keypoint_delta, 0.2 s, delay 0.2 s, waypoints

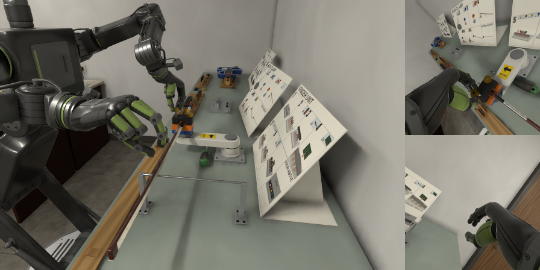R -82 200 389, 70 69 -18, 67 -72 -18, 20, tips 15 29 124, 23 64 125, 7 65 125, -10 40 66, -22 39 59. L -95 285 857, -1 100 -1, -55 -1 -83, 16, tips 15 -32 124, 24 -62 125, 6 -64 125, -10 -43 56, -22 -42 51. Base. Camera 470, 1 42 91, 100 -1 0

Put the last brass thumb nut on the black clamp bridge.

R501499499497502500498503500t500500500i500499500m500500500r500500499l500500500 L499503500509500512493500488t501485495i499505498m500508496r500500500l501501501 B500500500
